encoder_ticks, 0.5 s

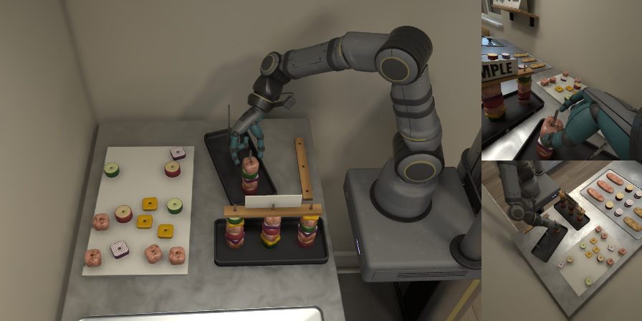R joints 9 13 -25 115 60 65 -73, 430 -60 127, -15 48 -87, 96 29 0, 30, tips 12 10 105, 13 69 106, 5 37 57. Torso joints 532. Base. Camera 486 774 1055, -3 -66 -75, -100 3 1
2155,2195,1764,3356,2727,2784,1212,30,12,10,105,13,69,106,5,37,57,532,0,0,2048

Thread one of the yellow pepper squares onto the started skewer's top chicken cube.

2135,2425,1767,3008,2791,2811,1378,31,12,9,105,13,70,106,5,37,62,532,0,0,2048
